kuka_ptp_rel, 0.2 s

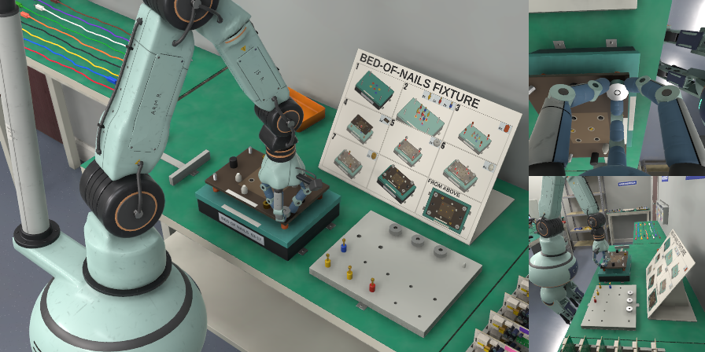R joints 17 14 136 5 23 -170, 300 -95 909, 0 0 -100, -85 53 0, 21, tips 0 -19 146, 16 10 147, -15 9 146. Torso joints 281. Base. Camera -673 -949 2081, 56 52 -64, 65 -76 -5

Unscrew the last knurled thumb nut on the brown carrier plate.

PTP_REL {A1 -0.02, A2 0.01, A3 0.04, A4 -0.04, A5 -0.08, A6 4.17}
GRIP(6.7)
SET_thumb({thumb_x 0.0, thumb_y -8.3, thumb_z 4.5})
SET_index({index_x 11.6, index_y 8.4, index_z 7.2})
SET_middle({middle_x -13.6, middle_y 3.6, middle_z 7.8})
